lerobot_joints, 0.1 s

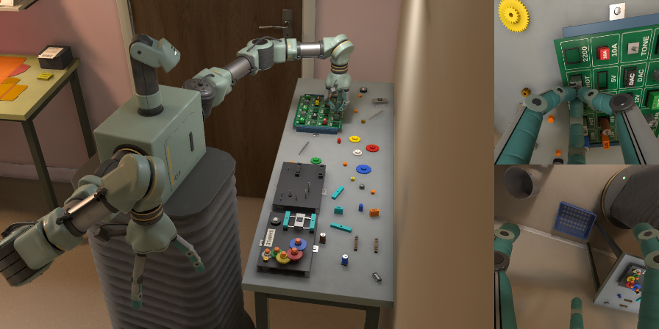R joints 170 77 -131 113 -135 164 53, 285 -443 321, 0 0 -100, 0 100 0, 142, tips 0 -82 147, 71 41 147, -71 41 147. L joints 72 85 -72 62 -125 108 155, 350 711 65, 1 -2 -100, -84 -55 0, 4, tips 0 10 147, 8 -5 147, -9 -5 147. Torso joints 342. Base. Camera 788 -1107 1164, -33 74 -59, 92 38 -4
{"right_j1.pos": 169.9, "right_j2.pos": 77.2, "right_j3.pos": -131.3, "right_j4.pos": 113.2, "right_j5.pos": -134.6, "right_j6.pos": 164.2, "right_j7.pos": 53.1, "right_grip.pos": 100, "right_thumb_x.pos": 0.0, "right_thumb_y.pos": -81.9, "right_thumb_z.pos": 146.7, "right_index_x.pos": 70.7, "right_index_y.pos": 40.8, "right_index_z.pos": 146.7, "right_middle_x.pos": -70.7, "right_middle_y.pos": 40.8, "right_middle_z.pos": 146.7, "left_j1.pos": 71.8, "left_j2.pos": 84.9, "left_j3.pos": -71.6, "left_j4.pos": 61.9, "left_j5.pos": -124.8, "left_j6.pos": 108.3, "left_j7.pos": 155.3, "left_grip.pos": 3, "left_thumb_x.pos": 0.0, "left_thumb_y.pos": 10.1, "left_thumb_z.pos": 146.6, "left_index_x.pos": 7.9, "left_index_y.pos": -4.6, "left_index_z.pos": 147.2, "left_middle_x.pos": -9.2, "left_middle_y.pos": -5.3, "left_middle_z.pos": 146.9, "t1.pos": 342.0, "forward.pos": 0.0, "left.pos": 0.0, "turn_left.pos": 0.0}

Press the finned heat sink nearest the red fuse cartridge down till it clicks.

{"right_j1.pos": 169.9, "right_j2.pos": 77.2, "right_j3.pos": -131.2, "right_j4.pos": 113.2, "right_j5.pos": -134.6, "right_j6.pos": 164.2, "right_j7.pos": 53.1, "right_grip.pos": 100, "right_thumb_x.pos": 0.0, "right_thumb_y.pos": -81.8, "right_thumb_z.pos": 146.7, "right_index_x.pos": 70.7, "right_index_y.pos": 40.8, "right_index_z.pos": 146.8, "right_middle_x.pos": -70.7, "right_middle_y.pos": 40.8, "right_middle_z.pos": 146.8, "left_j1.pos": 71.3, "left_j2.pos": 85.0, "left_j3.pos": -71.8, "left_j4.pos": 63.3, "left_j5.pos": -125.2, "left_j6.pos": 107.7, "left_j7.pos": 156.9, "left_grip.pos": 0, "left_thumb_x.pos": 0.0, "left_thumb_y.pos": 5.2, "left_thumb_z.pos": 146.6, "left_index_x.pos": 3.9, "left_index_y.pos": -2.6, "left_index_z.pos": 147.2, "left_middle_x.pos": -4.2, "left_middle_y.pos": -2.3, "left_middle_z.pos": 146.9, "t1.pos": 342.0, "forward.pos": 0.0, "left.pos": -0.1, "turn_left.pos": 0.0}
